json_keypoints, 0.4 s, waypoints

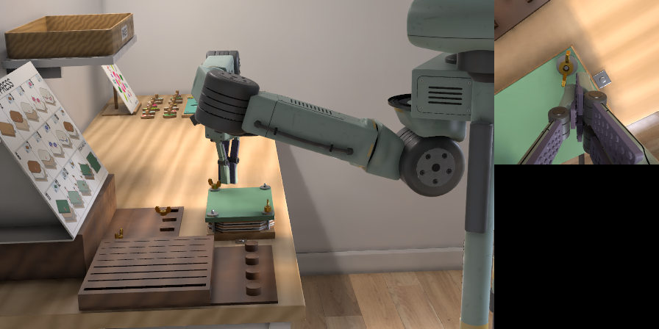R 711 -157 79, 2 -1 -100, -8 -100 1, 0. Base. Camera -134 1379 587, 44 -86 -27, -89 -45 -3
{"arm": {"points": [708.9, -156.4, 198.8, 711.6, -147.3, 78.7, 710.0, -167.2, 78.9]}, "base": [0.0, 0.0, 0.000]}

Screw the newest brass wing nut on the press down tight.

{"arm": {"points": [704.9, -149.0, 198.9, 706.5, -126.8, 78.9, 704.8, -170.8, 78.8]}, "base": [0.5, -0.6, 0.000]}
